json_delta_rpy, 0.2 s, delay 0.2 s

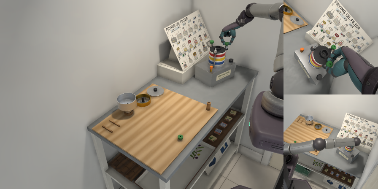R 355 -614 1112, 0 0 -100, 99 -14 0, 18, tips 16 29 124, 24 62 125, 7 64 125, -10 40 64, -21 39 57. Base. Camera 198 854 1769, 39 -71 -59, -90 -42 -8

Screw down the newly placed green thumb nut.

{"arm": {"position": {"x": -0.9, "y": -0.1, "z": -0.7}, "rotation": {"roll": 0.0, "pitch": 0.0, "yaw": -19.3}, "grip": 0.03, "ring": {"ring_x": 0.0, "ring_y": 0.0, "ring_z": -1.6}}}
